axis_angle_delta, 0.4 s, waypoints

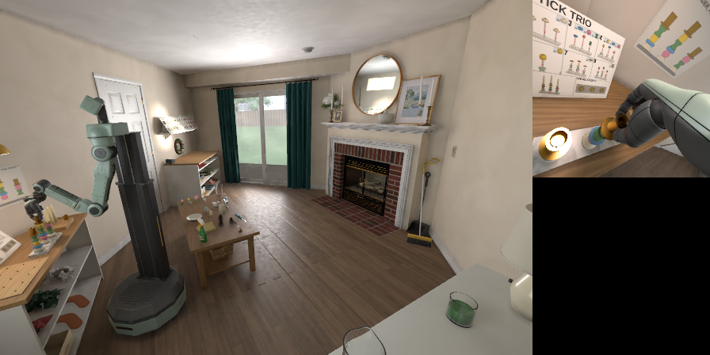R 232 -509 218, -1 0 -100, -9 -100 0, 12, tips 14 34 150, 26 77 150, 8 54 84, -14 50 74. Base. Camera 1353 1292 853, -94 -16 -29, -15 99 -4

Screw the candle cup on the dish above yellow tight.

position: 0.0 0.0 0.2; rotation: 0.24 -0.56 0.79 0.8; gripper: 1.4; thumb: 0.6 -0.4 -0.1; index: -0.6 0.4 0.0; middle: 0.0 0.0 0.0; ring: 0.0 0.0 -0.1
base: 0.0 0.0 0.0
